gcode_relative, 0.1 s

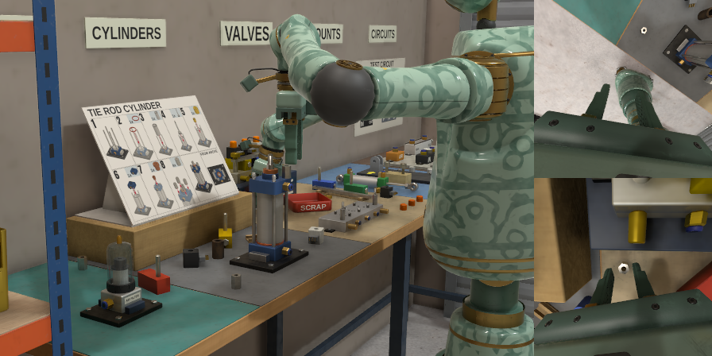R 640 -313 54, 26 0 -97, 0 -100 0, 32. L 366 263 285, 0 -1 -100, 12 -99 1, 44. Base. Camera -17 1530 506, 32 -93 -20, -95 -33 0

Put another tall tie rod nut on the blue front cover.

T1 G91 G1 X1.1 Y0.1 Z-5.1 A0.0 B0.1 C1.4 S32.0
